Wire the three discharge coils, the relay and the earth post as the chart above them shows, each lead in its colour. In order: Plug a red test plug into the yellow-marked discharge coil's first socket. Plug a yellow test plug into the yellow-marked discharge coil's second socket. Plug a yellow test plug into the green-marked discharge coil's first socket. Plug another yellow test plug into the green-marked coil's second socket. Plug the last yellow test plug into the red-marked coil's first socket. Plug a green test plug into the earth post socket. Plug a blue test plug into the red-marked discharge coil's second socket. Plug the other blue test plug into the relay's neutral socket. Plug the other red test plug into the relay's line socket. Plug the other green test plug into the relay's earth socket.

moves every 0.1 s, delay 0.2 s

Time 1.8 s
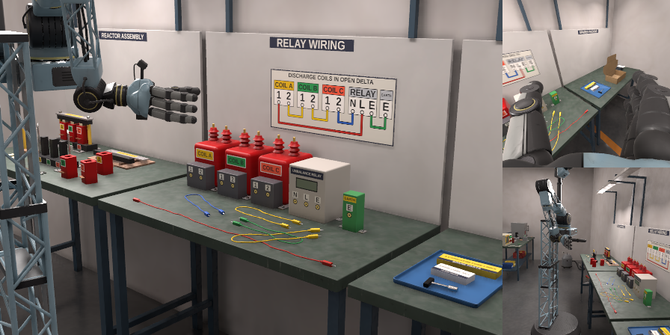C514 R459557694600507504503513401152t500408676i530590678m500590678r470590678e387440659

hold
B500500498
B500500493
B500500486
B500500478
B500500470
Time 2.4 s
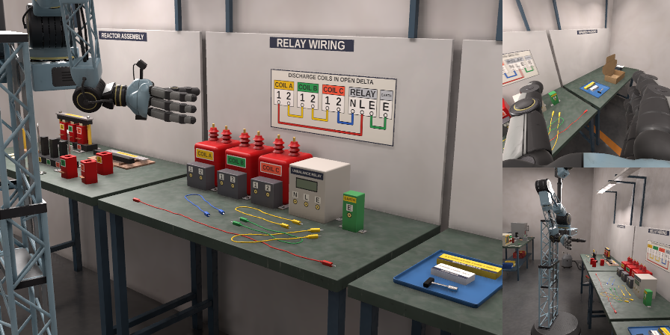C514 R458557692600507503502513401152t500408676i530590678m500590678r470590678e386440658

B500500463
R499500499 B500500457
B500500451
B500500445
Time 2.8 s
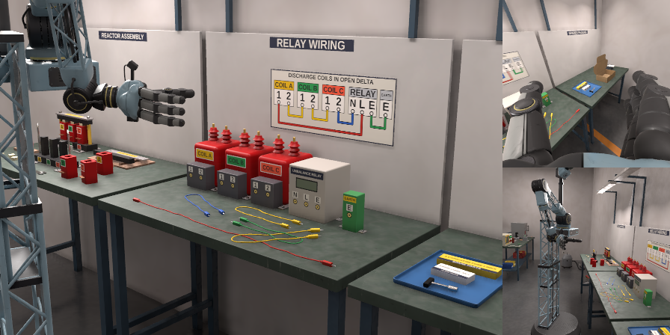C514 R452557680599507493492513401152t500408676i530590678m500590678r470590678e376440653

B500500439
B500500434
B500500430
B500500426
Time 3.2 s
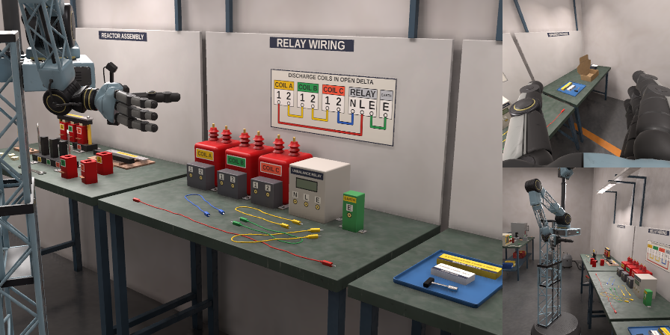C514 R438557660597507476475513404152t500408676i530590678m500590678r470590678e359440647

B500500422
R499500500 B500500419
B500500418
B500500417
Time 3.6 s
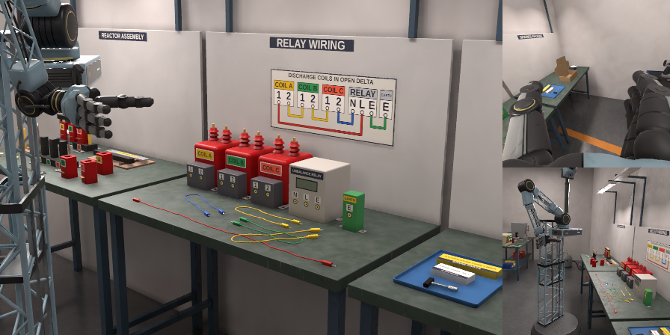C514 R417557639589507456455513412152t500408676i530590678m500590678r470590678e337440644

B500500416
B500500415
B500500416
B500500418
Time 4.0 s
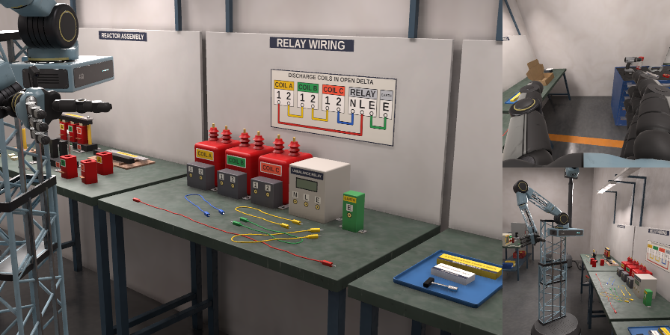C514 R388557622576507436435513425152t500408676i530590678m500590678r470590678e312440646

B500500420
B500500422
B500500425
B500500429
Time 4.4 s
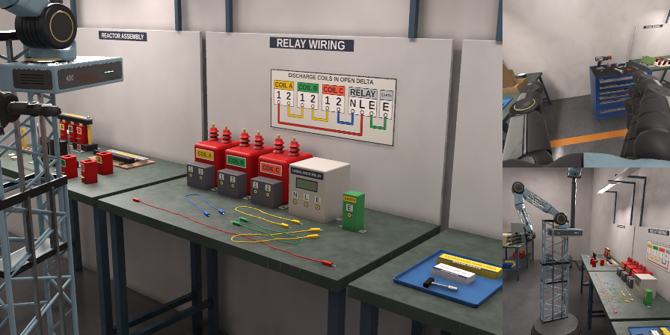C514 R358557613559507420420513442152t500408676i530590678m500590678r470590678e289440653

B500500434
B500500439
R501499500 B500500445
B500500451
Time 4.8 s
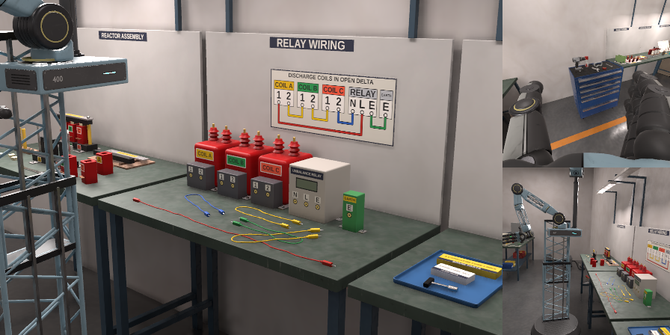C514 R334557611545507411411513456152t500408676i530590678m500590678r470590678e275440661

R501500500 B500500457
B500500463
B500500470
R501500500 B500500478
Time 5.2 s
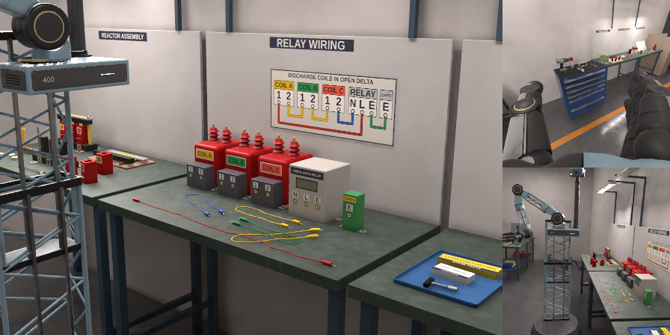C514 R316557612532507406406513469152t500408676i530590678m500590678r470590678e263440670

B500500485
R502500500
B501500501
B505500511
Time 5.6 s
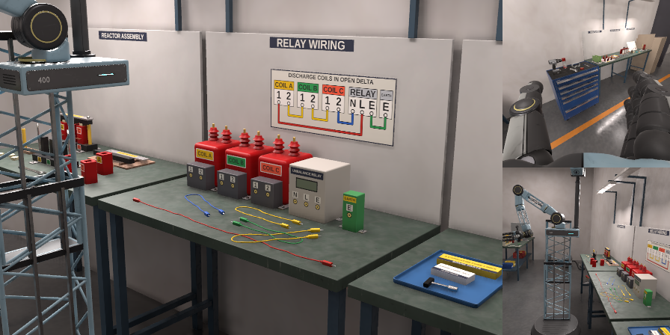C514 R308557613526507404404513475152t500408676i530590678m500590678r470590678e258440675

B510500523
R502500499 B515500534
B519501544
B523501553
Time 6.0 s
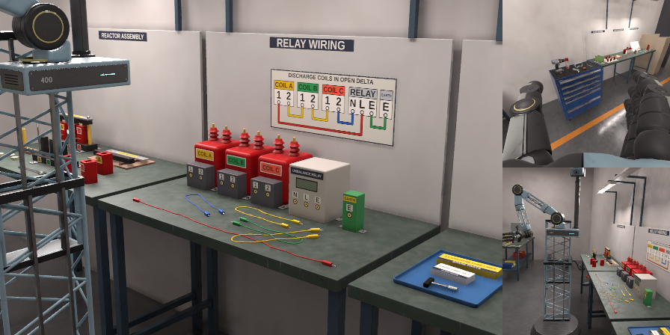C514 R318557609532507405406513469152t500408676i530590678m500590678r470590678e264440669

R501500500 B527501560
R502500499 B530502566
B532502573
B534502576
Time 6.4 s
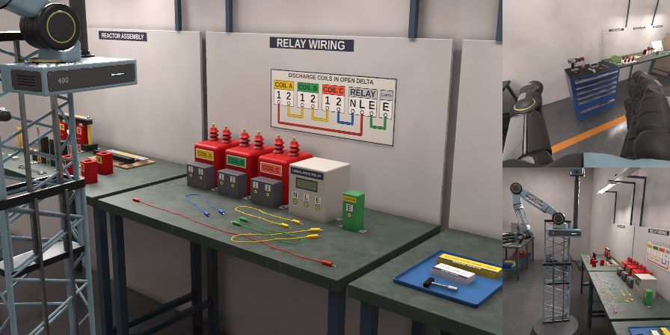C514 R349557602547507412412513454152t500408676i530590678m500590678r470590678e286440651

B535503578
B536503580
B535503578
B535502574
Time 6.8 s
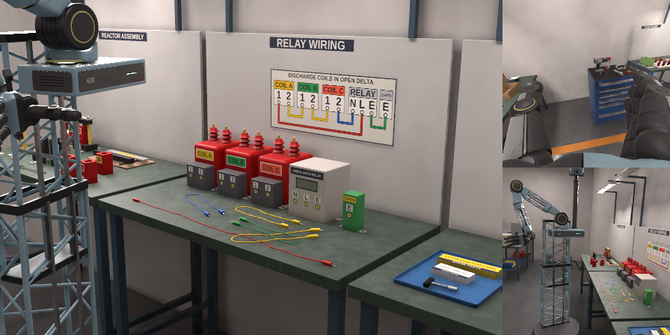C514 R387557600563507423423513438152t500408676i530590678m500590678r470590678e311440638

B533502572
B530502568
B527502562
B524502553
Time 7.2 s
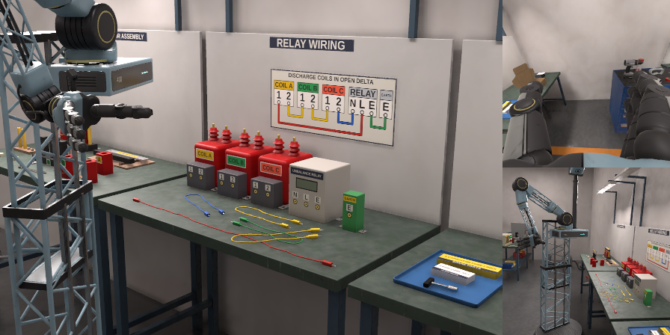C514 R433557607579507440439513422152t500408676i530590678m500590678r470590678e355440626

B520501543
B515501534
R498499500 B511501524
B506501514
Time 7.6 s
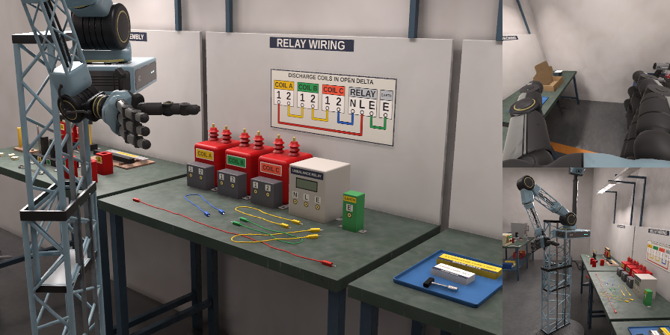C514 R457557616587507451450513414152t500408676i530590678m500590678r470590678e377440624

R498500500
hold
hold
hold
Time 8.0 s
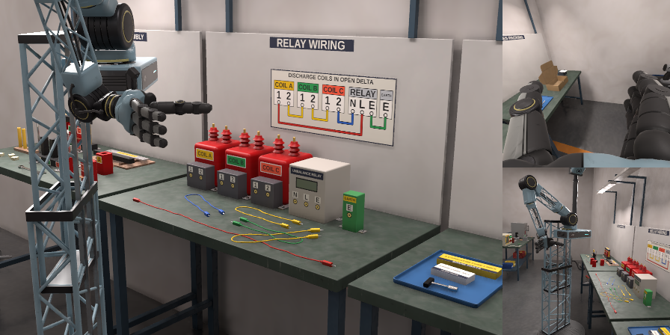C514 R460557618588507453452513413152t500408676i530590678m500590678r470590678e381440624

hold
Ri500502499r500502499
Ri500511495r500511495
Ri500517491r500517491
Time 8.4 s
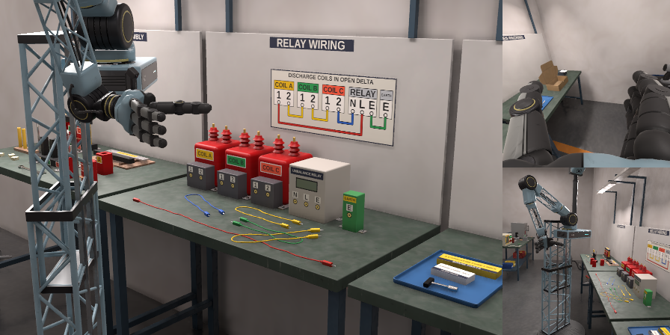C514 R460557618588507453452513413152t500408676i530591678m500590678r470591678e381440624

Ri500523487r500523487
Ri500521487r500521487
Ri500518487r500518487
Ri500510492r500510492
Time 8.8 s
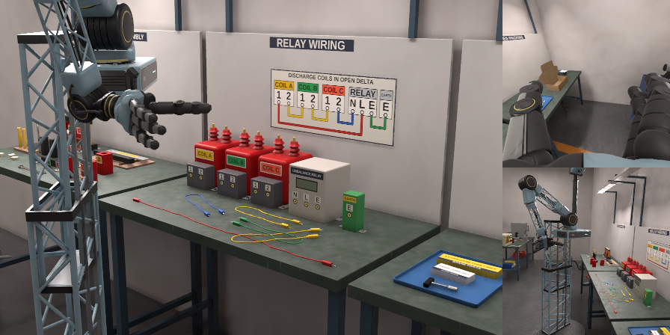C514 R460557618588507453452513413152t500407676i530611667m500590678r470611667e381440624

hold
hold
R504500503499499500500t500504500m500497500e508499499
R509500506498497501500t500507500m500493500e520498499
R517500512497494502500t500509500m500491500e531497499
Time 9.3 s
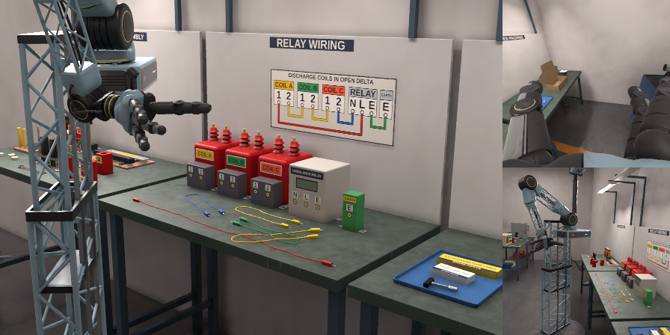C514 R460557618588507453452513413152t500408676i530624657m500590678r470624657e382440624

R524500517496491502500t500510500m500490500e531497500
R532501524495488502500t500510499m500490499
R537502530493485503500t500508499m500490499
R544502540491481504500t500507500m500490500
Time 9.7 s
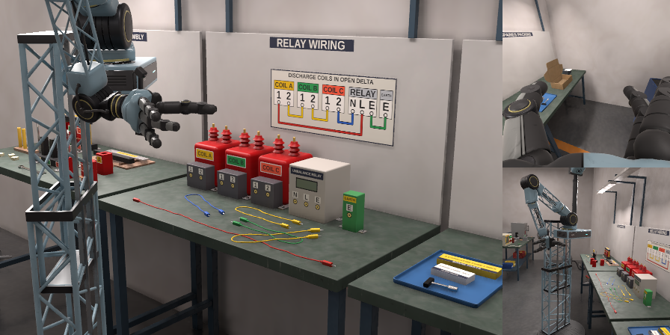C514 R468557624592507461461508408136t500419677i530625657m500578679r470625657e394440624

R548503548489479504500t500506500m500490500
R550505556488476503500t500507500m500489500
R548506562488474503500t500507500m500489500
R544508567487474503500t500508499m500489500
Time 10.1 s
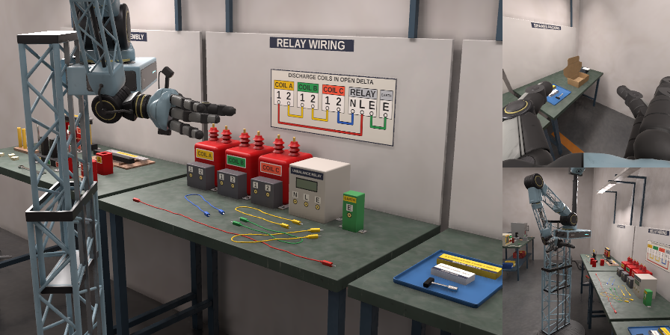C514 R487558641599508486487493401114t500428676i530625657m500565678r470625657e410440625

R540509570487474502500t500508499m500489500
R534510572487473501500t500509500m500489498
R529511572487473500500t500509500m500488493
R522513572486473500500t500509500m500489488
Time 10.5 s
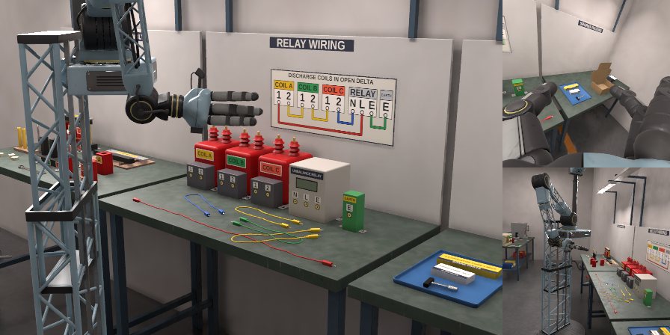C514 R504562670597511521523475406092t500436676i530625657m500551678r470625657e431441629

R518514573486474499500t500509500m500490485
R513515573487474498500t500509499m500490489e545503521
R508516572487473498500t500510495m500490495e543504524
R503517569487473497500t500511490m500490499
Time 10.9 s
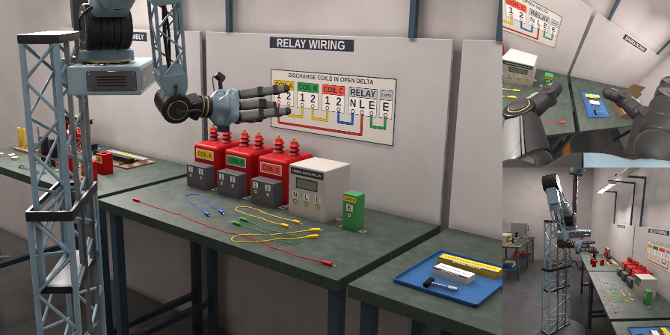C514 R513567700584517552554458427066t500446676i530625657m500536663r470625657e450443637

R499517569487473496500t500511485m500494499
R495518568487474495500t500510487m500494500
R491519566487474495500t500510492m500495500
R486520563488474494500t500508497
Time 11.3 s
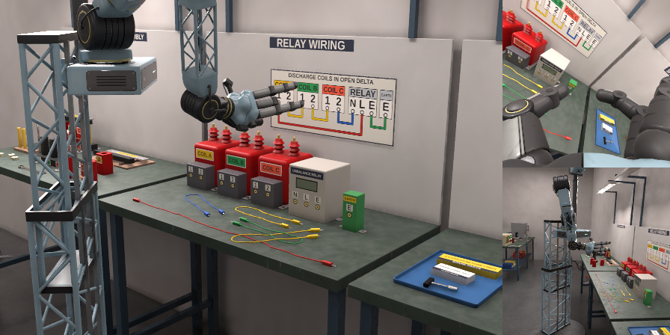C514 R513574730560525576572443461041t500461664i530625657m500526660r470625657e468445649

R484520561488474493500t500506499
R481521558489474493500t500505500
R479522556489474492500t500506501
R476523553490474491500t500503499m500496498e532508543
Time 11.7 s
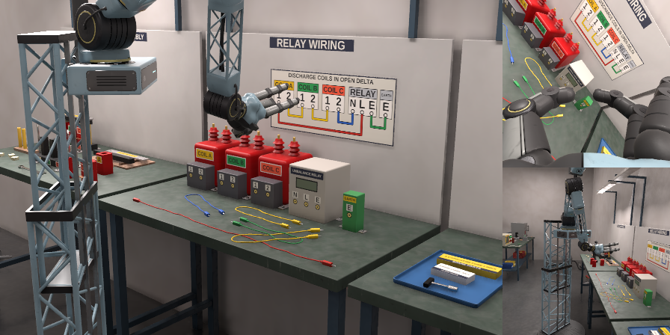C514 R508582753537533587574434494028t500470657i530625657m500521660r470625657e480447661

R475523551490474491500t500507497i500497503m500487494r500497503e530507545
R473523548490474491500t500502500i500500499m500501500r500500499e527507548
R472524546491474490500t500501501i500501499r500501499
R471525543492474489500i500502498r500502498
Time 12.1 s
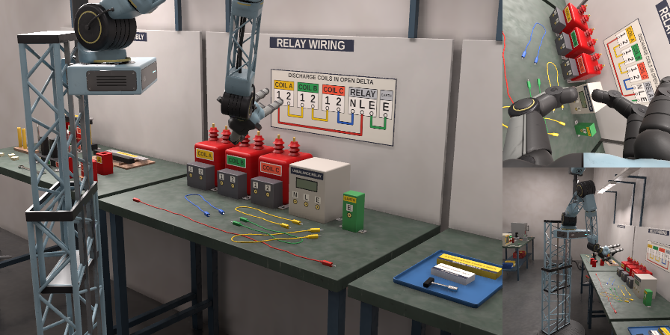C514 R496593778505544590558426533014t500476656i530623658m500514657r470623658e497452683

R471524541493474489500
R470524539493474488500
R470525537493474488500
R469525535494474487500
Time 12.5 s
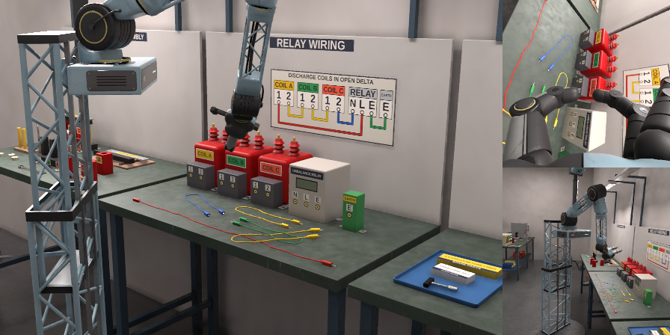C514 R483603795480554582529423558021t500476658i530624657m500521660r470624657e506456705

R470525534495474487500e510511555
R469525533496474487500
R469524532497474487500
R469524531498474487500
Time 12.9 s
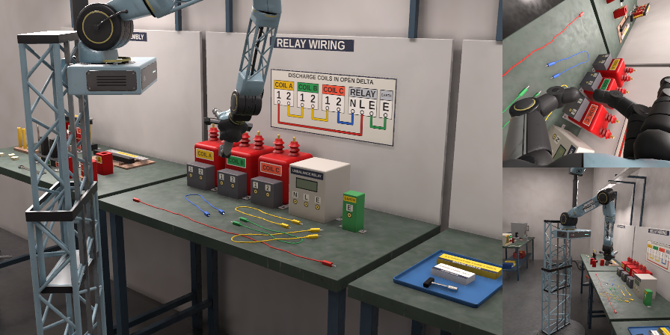C514 R472613808465564569496426567022t500476658i530625657m500521660r470624657e510460722

R468524530498474486500
R469524530499474486500
R468524529500475486500
R468524530501475487500e493518552
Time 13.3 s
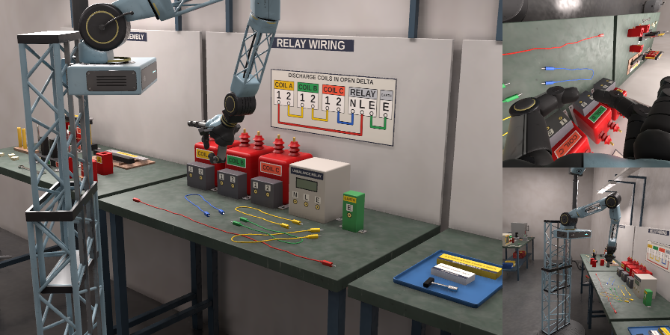C514 R457625821455574550453433558022t500476658i530625657m500521660r470625657e510466752

R468523529502474487500
R466522530503474486500
R464522530503475486500
R463522529504475487500
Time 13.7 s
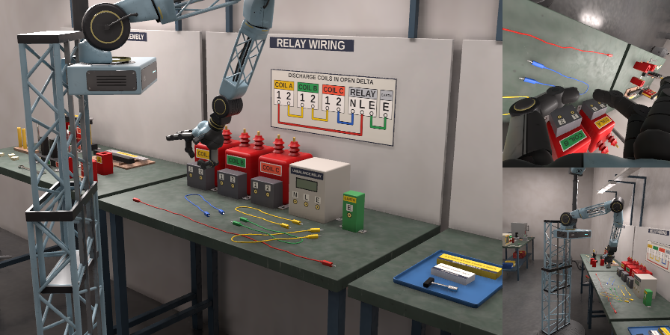C514 R445634832454581536427442537022t500476658i530625657m500521660r470625657e508472769

R463521530505474487500
R460520530505474487500
R458519530506475488500
R455519529507475489500e470520548
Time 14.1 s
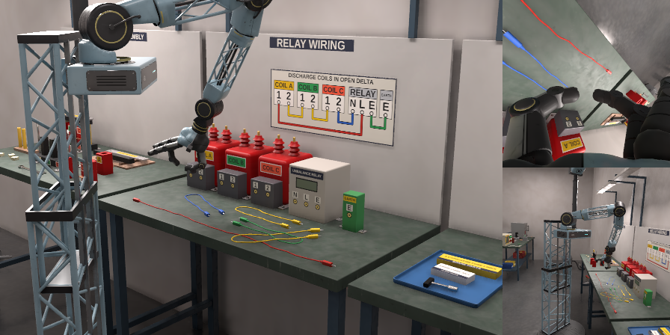C514 R429644845459588524409459498022t500476658i530625657m500521660r470625657e497482795

R454519528508475489500e467519547
R454517527508476489500e466519543
R455515525508478490500e465518539
R459512520507480492500
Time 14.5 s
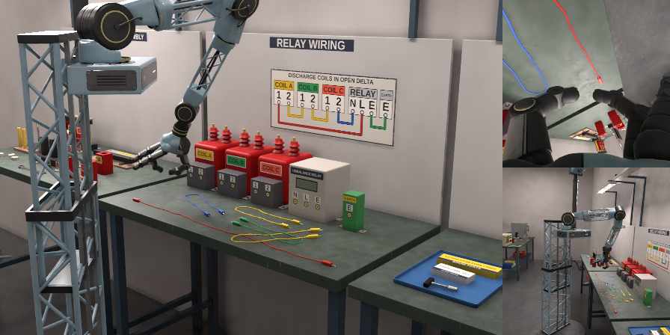C514 R410652857466592519411475461022t500476658i530625657m500521660r470625657e483490815

R463510516507483494500
R469508512506487495500
R476506509505490497500
R483504506503493498500
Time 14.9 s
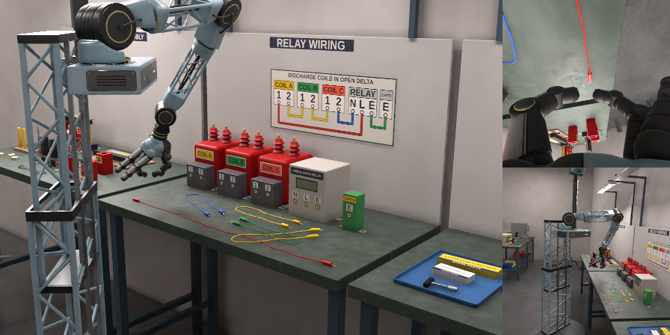C514 R394658865470593520423489437022t500476658i530625657m500521660r470625657e471495827

R488503504502495499500
R494501502
hold
hold
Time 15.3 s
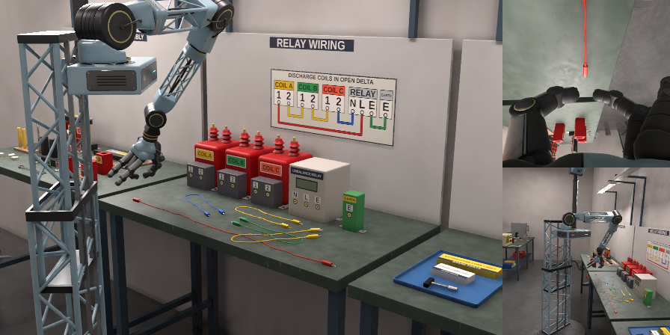C514 R387659867471593521430494429022t500476658i530625657m500521660r470625657e467497831

hold
hold
hold
hold
